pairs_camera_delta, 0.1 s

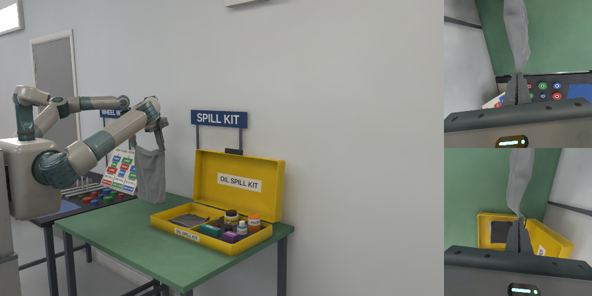R -327 7 2010, 17 93 31, 65 -35 68, 1. L -521 -22 2181, 16 93 32, -64 35 -68, 2. Base. Camera 697, -1 -99 -16

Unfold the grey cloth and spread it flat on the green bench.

R: rotation rx=+0.0 ry=-0.1 rz=+0.0 grip=-1 | L: position x=+0 y=+0 z=+0 rotation rx=+0.0 ry=-0.1 rz=+0.0 grip=-2 | base forward=+0 left=+0 turn_left=+0.0
